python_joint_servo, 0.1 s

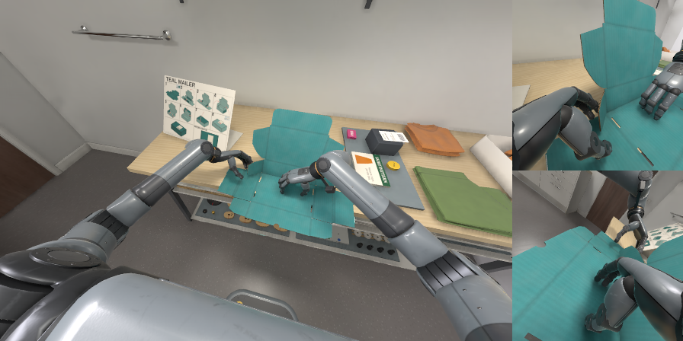R joints 37 34 -43 93 75 -68 -42, 542 -36 818, -3 1 -100, 6 100 0, 63, tips 13 9 123, 27 89 125, 6 89 124, -16 89 121. L joints 18 45 -21 95 83 -54 9, 583 179 848, -20 -62 -76, -95 31 0, 54, tips 17 -12 123, 27 -83 124, 6 -81 124, -16 -82 121. Torso joints 657. Base. Camera 123 20 1409, 64 15 -76, 24 -97 0
right.servo_j([0.644, 0.589, -0.756, 1.624, 1.307, -1.191, -0.727])
right.gripper.move(0.063)
right.move_thumb(0.013, 0.009, 0.123)
right.move_index(0.027, 0.089, 0.125)
right.move_middle(0.006, 0.089, 0.124)
right.move_ring(-0.016, 0.089, 0.121)
left.servo_j([0.311, 0.780, -0.360, 1.658, 1.444, -0.940, 0.165])
left.gripper.move(0.054)
left.move_thumb(0.017, -0.012, 0.123)
left.move_index(0.027, -0.083, 0.124)
left.move_middle(0.006, -0.081, 0.124)
left.move_ring(-0.016, -0.082, 0.121)
torso.move(0.657)
base.move(0.000, 0.000, 0.000)

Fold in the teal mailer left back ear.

right.servo_j([0.632, 0.584, -0.764, 1.601, 1.313, -1.189, -0.739])
right.gripper.move(0.067)
right.move_thumb(0.017, 0.006, 0.124)
right.move_index(0.027, 0.088, 0.125)
right.move_middle(0.006, 0.089, 0.125)
right.move_ring(-0.017, 0.089, 0.121)
left.servo_j([0.259, 0.774, -0.379, 1.753, 1.392, -0.905, 0.232])
left.gripper.move(0.053)
left.move_index(0.027, -0.081, 0.125)
left.move_ring(-0.015, -0.081, 0.121)
